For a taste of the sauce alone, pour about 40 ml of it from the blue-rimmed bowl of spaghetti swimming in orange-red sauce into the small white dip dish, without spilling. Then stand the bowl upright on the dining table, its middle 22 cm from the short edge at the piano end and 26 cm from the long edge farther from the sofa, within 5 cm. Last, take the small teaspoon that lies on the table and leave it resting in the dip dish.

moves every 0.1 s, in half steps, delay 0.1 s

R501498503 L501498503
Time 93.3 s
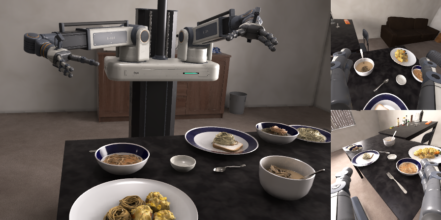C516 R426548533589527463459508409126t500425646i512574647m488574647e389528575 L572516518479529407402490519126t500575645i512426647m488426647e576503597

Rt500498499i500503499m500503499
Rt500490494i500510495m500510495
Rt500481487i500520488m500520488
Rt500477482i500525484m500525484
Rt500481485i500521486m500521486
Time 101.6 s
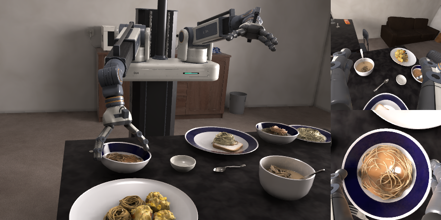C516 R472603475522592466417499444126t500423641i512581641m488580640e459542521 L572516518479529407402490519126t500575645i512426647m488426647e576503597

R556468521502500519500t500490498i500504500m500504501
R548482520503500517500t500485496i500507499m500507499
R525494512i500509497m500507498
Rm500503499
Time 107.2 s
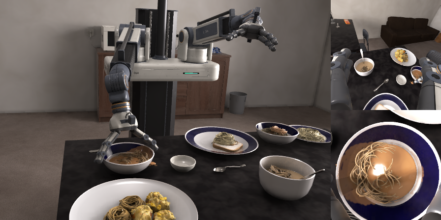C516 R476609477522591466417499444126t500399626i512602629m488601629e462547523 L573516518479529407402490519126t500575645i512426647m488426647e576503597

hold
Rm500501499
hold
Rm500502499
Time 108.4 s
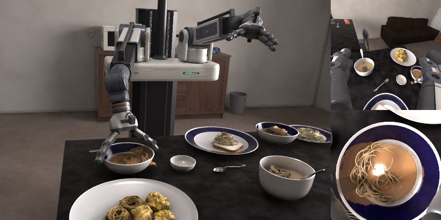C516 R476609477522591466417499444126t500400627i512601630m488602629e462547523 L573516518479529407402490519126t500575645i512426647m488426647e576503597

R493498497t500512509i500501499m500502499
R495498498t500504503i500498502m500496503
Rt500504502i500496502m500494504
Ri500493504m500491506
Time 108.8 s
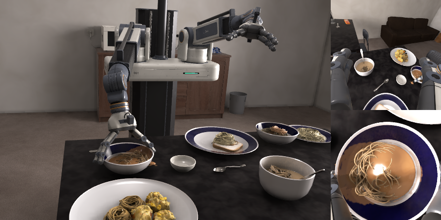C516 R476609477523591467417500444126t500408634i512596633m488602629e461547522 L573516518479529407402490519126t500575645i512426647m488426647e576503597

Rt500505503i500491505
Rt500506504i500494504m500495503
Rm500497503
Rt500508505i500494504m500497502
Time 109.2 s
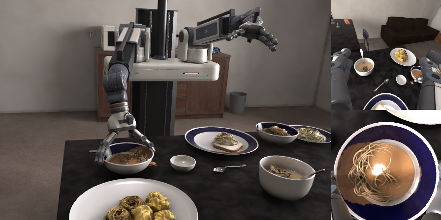C516 R475609476522591466417499444126t500406633i512593634m488597632e461547522 L573516518479529407402490519126t500575645i512426647m488426647e576503597

hold
Rt500509506i500492505m500495504
hold
Rt500511507i500491506m500495504
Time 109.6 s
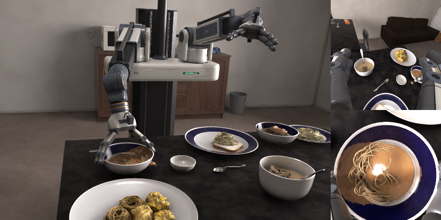C516 R475609477522591466417499444126t500407633i512593634m488597632e461547522 L573516518479529407402490519126t500575645i512426647m488426647e576503597

hold
R496500498t500512507i500489506m500493505
hold
Rt500513507i500487506m500492505
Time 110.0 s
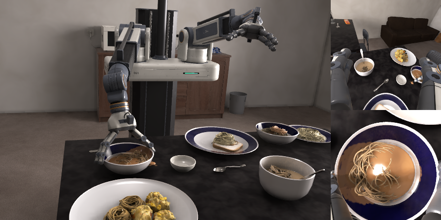C516 R475609476522591466417499444126t500407634i512593634m488598632e461547522 L573516518479529407402490519126t500575645i512426647m488426647e576503597

Rt500514508i500487507
Rt500515508m500491505
R497500501t500516509i500486508m500491506
hold
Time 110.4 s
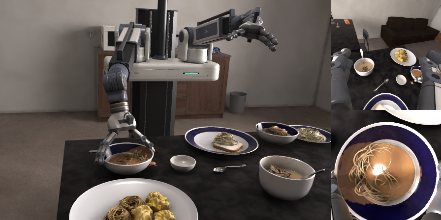C516 R475609476522591466417499444126t500408634i512593634m488596632e461547522 L573516518479529407402490519126t500575645i512426647m488426647e576503597

Rt500517509i500484509
hold
Rt500519509i500482509m500490506
hold
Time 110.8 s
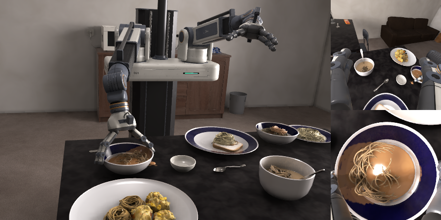C516 R475609476522591466417499444126t500408634i512593634m488596632e461547522 L573516518479529407402490519126t500575645i512426647m488426647e576503597

Rt500520510i500480510m500489508
hold
hold
hold
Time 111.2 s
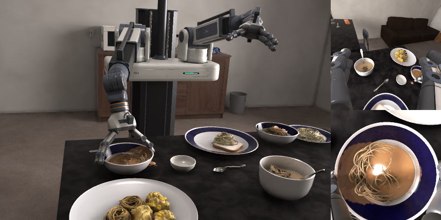C516 R475609476522591466417499444126t500409634i512593634m488596632e461547522 L573516518479529407402490519126t500575645i512426647m488426647e576503597

hold
hold
hold
hold
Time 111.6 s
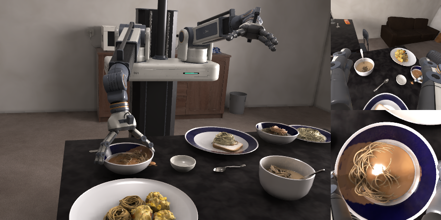C516 R475609476522591466417499444126t500409634i512593634m488597633e461547522 L573516518479529407402490519126t500575645i512426647m488426647e576503597

hold
hold
Ri500479510m500489507
hold
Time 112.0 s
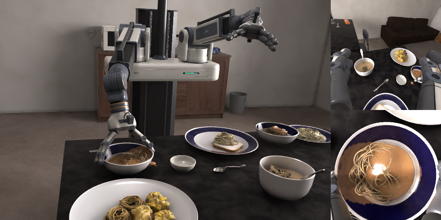C516 R475609476522592466417499444126t500409634i512593634m488597633e461547522 L573516518479529407402490519126t500575645i512426647m488426647e576503597

hold
hold
hold
hold
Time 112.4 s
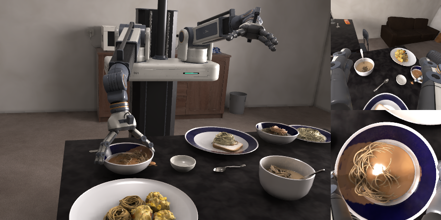C516 R475609476522591466417499444126t500409634i512592634m488596633e461547522 L573516518479529407402490519126t500575645i512426647m488426647e576503597

hold
Ri500478510m500490506
hold
hold
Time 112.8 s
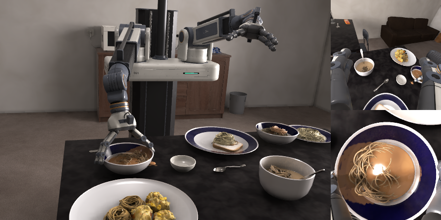C516 R475609476522591466417499444126t500409634i512592635m488596633e461547522 L573516518479529407402490519126t500575645i512426647m488426647e576503597

hold
hold
hold
Ri500478511m500492506
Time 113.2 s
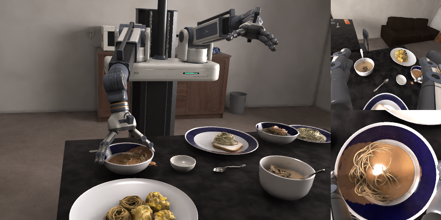C516 R475609476522591466417499444126t500409634i512592634m488596633e461547522 L573516518479529407402490519126t500575645i512426647m488426647e576503597

hold
hold
hold
hold
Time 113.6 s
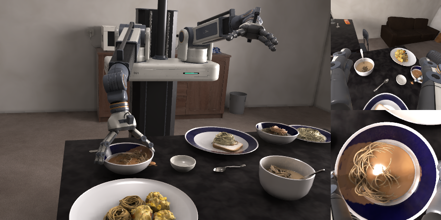C516 R475609476522591466417499444126t500409634i512592634m488597632e461547522 L573516518479529407402490519126t500575645i512426647m488426647e576503597

hold
hold
hold
Ri500476511m500491505
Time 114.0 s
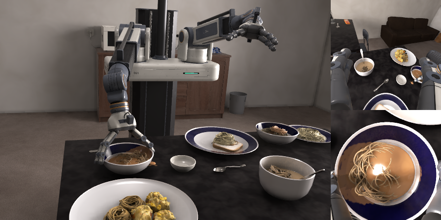C516 R475609476522591466417499444126t500409634i512592634m488597632e461547522 L573516518479529407402490519126t500575645i512426647m488426647e576503597

hold
hold
hold
Rm500494504
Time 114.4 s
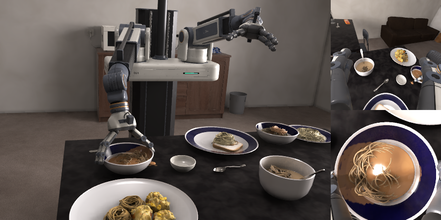C516 R475609476522591466417499444126t500409634i512592635m488595633e461547522 L573516518479529407402490519126t500575645i512426647m488426647e576503597

hold
hold
hold
hold
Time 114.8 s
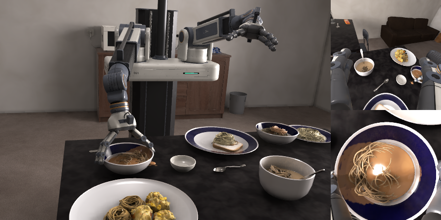C516 R475609476522591466417499444126t500409634i512592635m488596633e461547522 L573516518479529407402490519126t500575645i512426647m488426647e576503597

hold
hold
hold
hold
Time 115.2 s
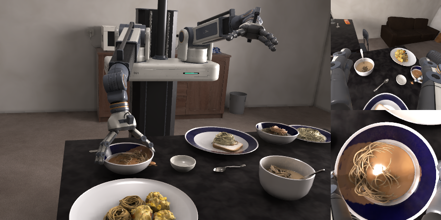C516 R475609476522591466417499444126t500409634i512592635m488596633e461547522 L573516518479529407402490519126t500575645i512426647m488426647e576503597

hold
Ri500475512m500495504
hold
hold
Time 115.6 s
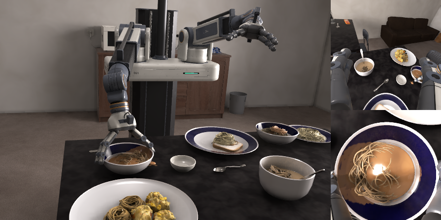C516 R475609476522591466417499444126t500409634i512592635m488596632e461547522 L573516518479529407402490519126t500575645i512426647m488426647e576503597

hold
hold
hold
hold
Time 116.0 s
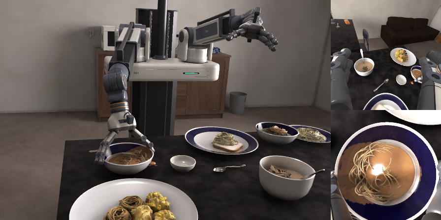C516 R475609476522591466417499444126t500409634i512592635m488597632e461547522 L573516518479529407402490519126t500575645i512426647m488426647e576503597

hold
hold
hold
R498498499
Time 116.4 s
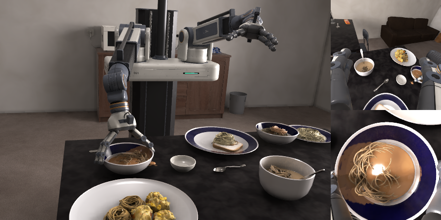C516 R475609476522591466417499444126t500409634i512592635m488597632e461547522 L573516518479529407402490519126t500575645i512426647m488426647e576503597

R498494499
R498490499
R497486501
R497484501i500473512m500494504
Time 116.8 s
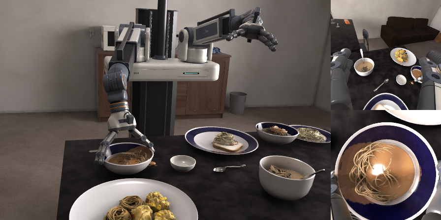C516 R475608476522592466417499444126t500409634i512592635m488597632e461547522 L573516518479529407402490519126t500575645i512426647m488426647e576503597

R499484502
Rt500517508m500493504
Rt500515507i500486505m500489506
Rt500520508i500492503m500479511
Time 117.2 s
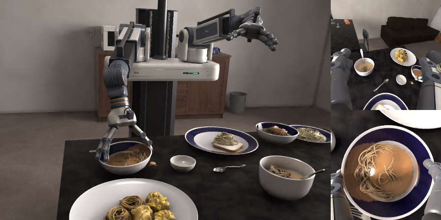C516 R475605476522591466417499444126t500420640i512572645m488595633e461544522 L573516518479529407402490519126t500575645i512426647m488426647e576503597

Rm500477512
Rt500519507i500495502m500476512
Rt500522508i500495503m500474513
Rt500520507i500495503m500475512
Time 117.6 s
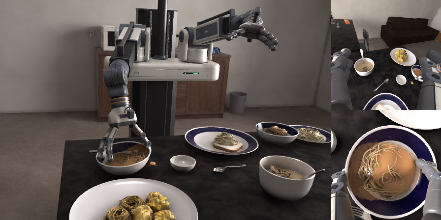C516 R476604477522591466417499444126t500426644i512564647m488590636e462544522 L573515518479529407402490519126t500575645i512426647m488426647e576503597

Rt500518506i500498502m500477511
Rt500515505i500501500m500479510
Rt500508503i500507498m500484508
Rt500502501i500511496m500488506
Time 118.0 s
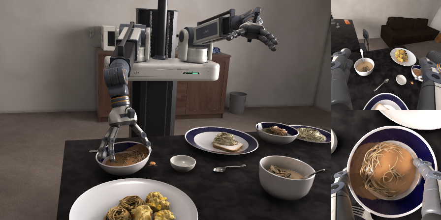C516 R476604477522591466417499444126t500427645i512561650m488590637e462544522 L573515518479529407402490519126t500575645i512426647m488426647e576503597

Rt500499500i500513495m500490505
Rt500501501i500510497m500491505
Rt500502501i500507498m500493504
Rt500502501i500504499m500493504
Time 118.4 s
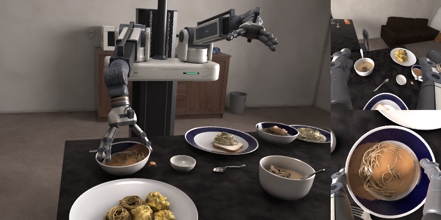C516 R475604476522591465417498444126t500421643i512573646m488589638e462544522 L573516518479529407402490519126t500575645i512426647m488426647e576503597

Rt500502501i500503499
Rt500505502i500499500m500491505
hold
hold
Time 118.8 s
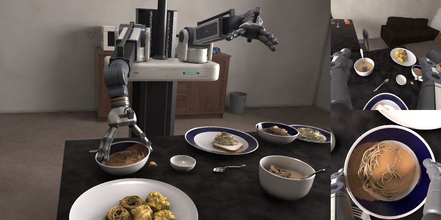C516 R475605476521591465417498444126t500420642i512577645m488589638e462544522 L573516518479529407402490519126t500575645i512426647m488426647e576503597

hold
hold
R497508501t500503501i500502499m500492504
R497506501t500494497i500510495m500498501
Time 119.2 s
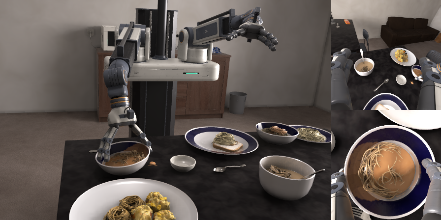C516 R475605476521591465417498444126t500422643i512575645m488589638e462544522 L573515518479529407402490519126t500575645i512426647m488426647e576503597

R497500501t500484489i500519489m500506496
R497494501t500481487i500520488m500509494
R499482502t500485489i500515490m500510493
R499474502m500509493
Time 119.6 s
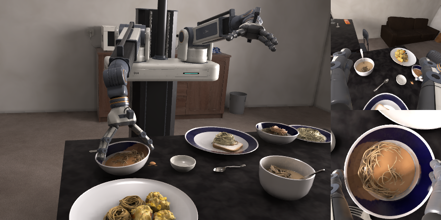C516 R475604476522591466417499444126t500409635i512590637m488591636e461543522 L573516518479529407402490519126t500575645i512426647m488426647e576503597

R499470502m500504497
R499470502i500501499m500501500
R501478503m500501500
Rm500499501
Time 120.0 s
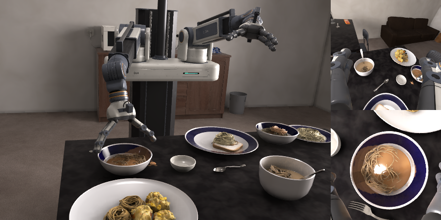C516 R475599476523591466417500444126t500402629i512598632m488599631e461539522 L573516518479529407402490519126t500575645i512426647m488426647e576503597

hold
hold
hold
hold
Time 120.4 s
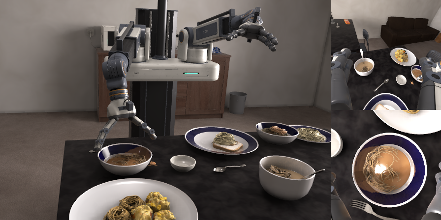C516 R475598476523591466417500444126t500402629i512597632m488598632e461538522 L573516518479529407402490519126t500575645i512426647m488426647e576503597

hold
hold
hold
hold
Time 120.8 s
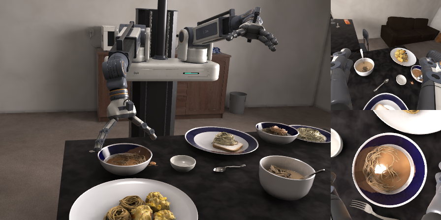C516 R475598476523591466417500444126t500402629i512597632m488598632e461538522 L573516518479529407402490519126t500575645i512426647m488426647e576503597

R497496501501502498500t500508507i500493505m500494503
R495494502502504496500t500513510i500487508m500489507
R491492505503508493500t500513510i500488508m500489507
R488490508507512490500t500514509i500491506m500490507
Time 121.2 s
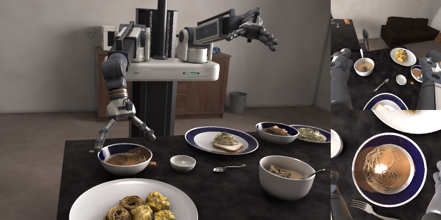C516 R475598476523591467417501445126t500407634i512592635m488593635e460538522 L573516518479529407402490519126t500575645i512426647m488426647e576503597

R485488509508516488500t500512508i500488508m500487508
R481486507509518484500t500512506i500488507m500487508
R481484509509518484500t500510504i500487506m500487506
R480484511511518485500t500509502i500486503m500487503
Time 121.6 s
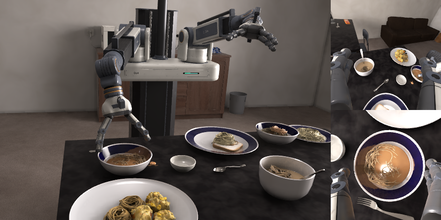C516 R472596477528591469412511455126t500422644i512579644m488580644e456537522 L573516518479529407402490519126t500575645i512426647m488426647e576503597

R480486511511518485500t500505500i500489501m500488501
R481488509509518484500i500488500m500488500
R481488509509518484500t500503500i500489500m500489500
R481490509511520485500t500509500i500489500m500489500
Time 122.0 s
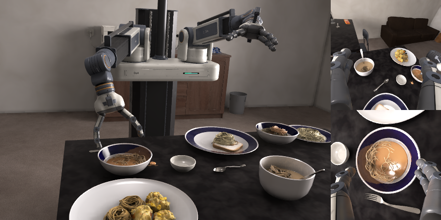C516 R468593479534590472408524468116t500431646i512564647m488564647e449535522 L573516518479529407402490519126t500575645i512426647m488426647e576503597

R481492509511520485500t500510500i500489500m500489500
R482496510509518484500t500510500i500489500m500489500
R480498511509518484500t500508500i500489500m500489500
R481500509509520484500t500508500i500489500m500489500
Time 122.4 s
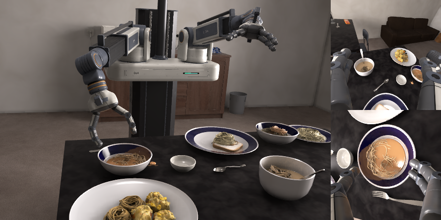C516 R464592481540588473408536483094t500441646i512551647m488551647e443535522 L573516518479529407402490519126t500575645i512426647m488426647e576503597

R481502509511520485500t500508500i500489500m500489500
R481504509511518485500t500509500i500488500m500488500
R481506509509518484500t500510500i500488500m500488500
R481506509509518484500t500510500i500488500m500488500
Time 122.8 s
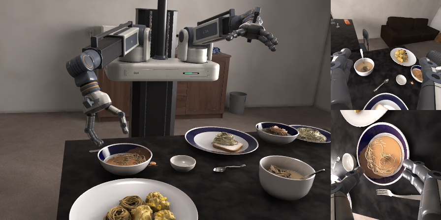C516 R460593482545585474412547499072t500450646i512538647m488539647e437537523 L573516518479529407402490519126t500575645i512426647m488426647e576503597

R480508511509518484500t500509500i500488500m500488500
R482512510509520484500t500510500i500494500m500494500
R482512510509520484500t500512500i500494500m500494500
R482512510510518487500t500512500
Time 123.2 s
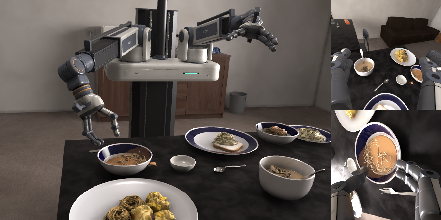C516 R456595484551582473419556515048t500461646i512525647m488526647e430541525 L572516518479529407402490519126t500575645i512426647m488426647e576503597

R481510509510516487500t500512500
R483510508508516488500t500506498i500494498m500494498
R488508508507512490500t500504500i500499500m500499500
R490504507506510492500t500503500
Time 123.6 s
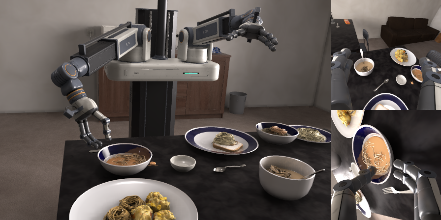C516 R453598485555578472427562529031t500474646i512522647m488522647e425545527 L572516518479529407402490519126t500575645i512426647m488426647e576503597

R494502504502506495500
R496500505502504496500m500501500
Ri500501500
R499498502
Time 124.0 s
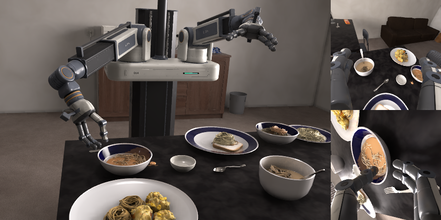C516 R451600486557577471431564534028t500477646i512521647m488522647e423547528 L572516518479529407402490519126t500575645i512426647m488426647e576503597

hold
hold
R504506500t500504500i500496500m500496500
R510518498499500502500t500505498i500496499m500497499
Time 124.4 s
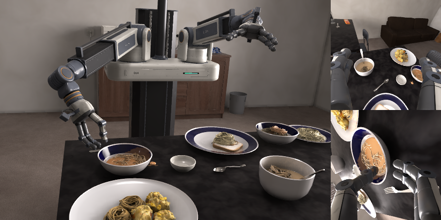C516 R451600486558577471432564535028t500477646i512522647m488522647e423547528 L572516518479529407402490519126t500575645i512426647m488426647e576503597

R515530496501500503500t500503500i500496500m500497500
R515536496503500503500t500506498i500496499m500496499
R513534495t500510497i500492498m500492498
R512528497501500503500t500499500i500500501m500500501
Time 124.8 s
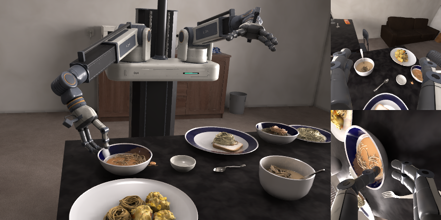C516 R454606485556578472431563535020t500482645i512518646m488518646e425552526 L572516518479529407402490519126t500575645i512426647m488426647e576503597

R510520498i500502501
R504514500t500495502i500504501
R502504501
R502500501t500499501
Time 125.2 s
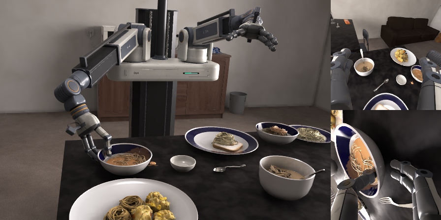C516 R455611484555579473430562535019t500481645i512517647m488518647e428556525 L572516518479529407402490519126t500575645i512426647m488426647e576503597

hold
Rt500501500
Rt500505500i500496500m500495500
Rt500506500i500495500m500494500
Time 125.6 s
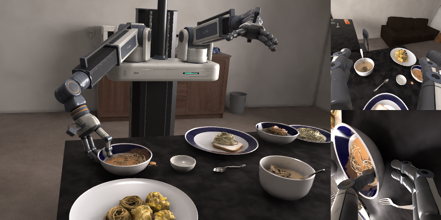C516 R456611484556578472430562535021t500480646i512518647m488518647e428556525 L572516518479529407402490519126t500575645i512426647m488426647e576503597

Rt500506500i500495500
Rt500501500i500495500m500494500
Rt500500499i500495500m500494499
Ri500495500m500494499
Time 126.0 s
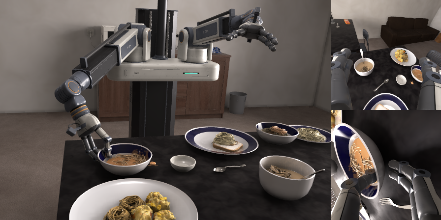C516 R456611484556578472430562535011t500484646i512513647m488512647e428556525 L573516518479529407402490519126t500575645i512426647m488426647e576503597

Ri500495500m500494500
Ri500495500m500495500
Rt500502500i500499500m500500499
Rt500507498i500496498m500497498
